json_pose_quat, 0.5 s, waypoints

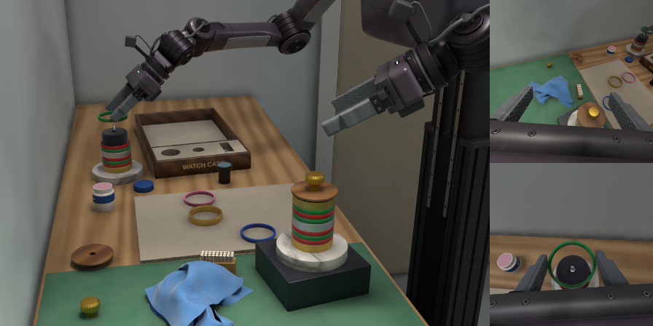R 643 -334 162, 75 -6 -66, -8 -100 0, 68. L 458 332 323, 67 -51 -54, -61 -79 -1, 110. Base. Camera 922 1054 587, -37 -85 -37, -91 40 0
{"right": {"position": [0.643, -0.334, 0.162], "rotation": [0.017, 0.911, -0.035, 0.411], "gripper": 0.068}, "left": {"position": [0.458, 0.332, 0.323], "rotation": [0.149, 0.830, -0.285, 0.456], "gripper": 0.110}, "base": [0.000, 0.000, 0.000]}

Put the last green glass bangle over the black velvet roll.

{"right": {"position": [0.642, -0.333, 0.151], "rotation": [0.019, 0.910, -0.035, 0.412], "gripper": 0.065}, "base": [-0.001, 0.000, 0.000]}
